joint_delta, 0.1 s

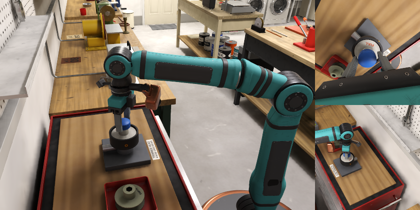R joints 36 -4 88 0 95 -163, 504 -324 149, 0 0 -100, -80 -60 0, 58. Camera 865 382 687, -50 -70 -51, -81 58 1

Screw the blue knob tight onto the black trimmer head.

R498501499498501655461
